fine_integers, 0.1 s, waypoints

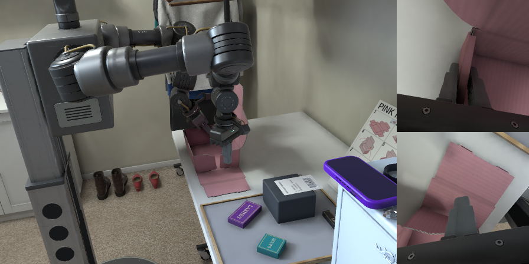R 464 -171 910, 0 0 -100, -78 -62 0, 0. L 490 148 861, 55 -2 -83, -3 -100 1, 15. Base. Camera 187 -1186 1491, 17 90 -41, 97 -22 -8
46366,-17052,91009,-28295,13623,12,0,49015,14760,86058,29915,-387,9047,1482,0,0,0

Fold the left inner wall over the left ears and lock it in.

47161,-19743,89596,-29846,9387,76,0,49037,14747,84654,29913,-426,8826,976,-2,0,-7
